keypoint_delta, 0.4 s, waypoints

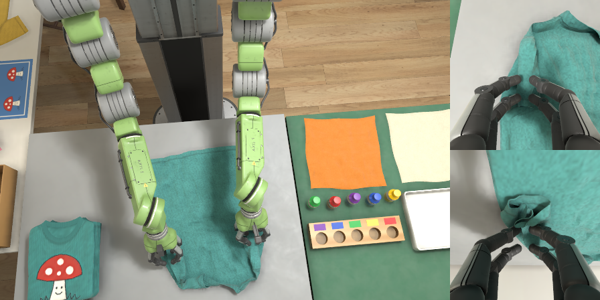R -173 1150 37, 8 91 -42, 98 0 18, 13, tips 18 -14 147, 18 14 147, -18 14 146, -18 -14 146. L 88 1150 96, 7 91 -41, -99 0 -17, 12, tips 18 14 146, 18 -14 147, -18 -14 146, -18 14 147. Base. Camera 1179, 0 95 32, 100 0 0

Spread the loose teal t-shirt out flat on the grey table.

R480500493493499500502500501t500500500i500500500m500500500r500500500 L525501501496500497505500499t500500500i500499500m500500500r500500500 B500500500
